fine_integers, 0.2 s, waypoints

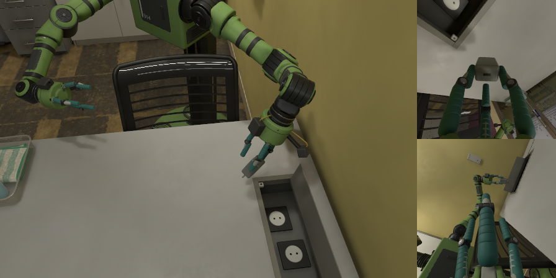R 538 119 974, -32 94 15, 72 34 -61, 60. L 372 608 910, 37 -18 -91, 83 51 24, 46. Camera 812 835 1578, -48 -42 -77, -63 77 -3
53780,11851,97395,-11726,-8396,-4776,5972,37246,60835,91005,13709,23433,441,4609

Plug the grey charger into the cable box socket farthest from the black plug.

53783,11829,97408,-11715,-8425,-4765,5972,35095,65299,87579,18520,22450,1567,3658
